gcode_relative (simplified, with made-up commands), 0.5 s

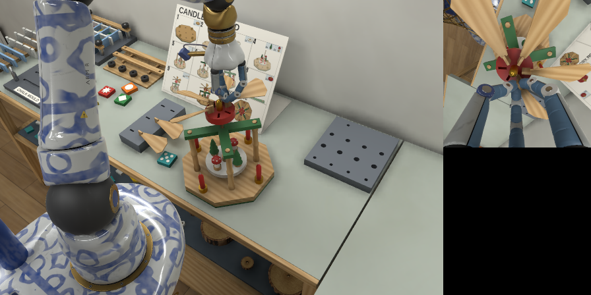R 495 33 267, -7 -7 -99, 100 2 -7, 2, tips 0 -7 145, 11 6 146, -7 2 146. Base. Camera -89 -444 879, 52 46 -72, 60 -80 -8

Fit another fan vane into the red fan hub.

G91 G1 X0.1 Y-0.7 Z-16.2 A0.2 B0.0 C0.0 S0.0
